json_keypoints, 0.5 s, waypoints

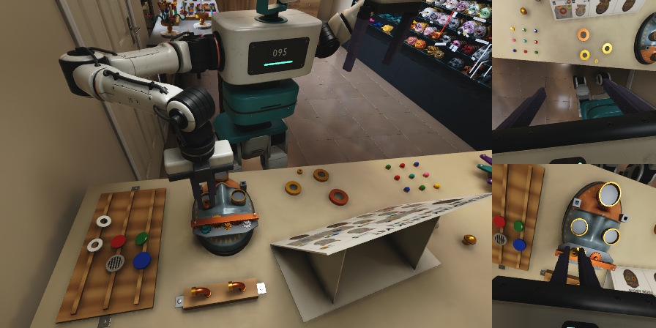R 450 -331 145, 0 1 -100, 9 100 1, 18. L 332 170 379, 0 0 -100, 0 -100 0, 128. Base. Camera 791 -383 610, -65 29 -70, 38 93 4
{"right": {"points": [450.7, -331.7, 265.3, 448.5, -349.5, 145.1, 452.0, -311.5, 145.5]}, "left": {"points": [331.6, 170.4, 499.4, 331.8, 96.3, 379.5, 331.7, 244.3, 379.3]}, "base": [0.0, 0.0, 0.000]}

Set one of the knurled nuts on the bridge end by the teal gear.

{"right": {"points": [469.4, -368.3, 248.8, 470.6, -384.6, 128.8, 468.2, -352.4, 128.8]}, "left": {"points": [331.7, 170.5, 499.5, 331.8, 96.4, 379.5, 331.7, 244.4, 379.4]}, "base": [-0.1, -0.1, 0.000]}
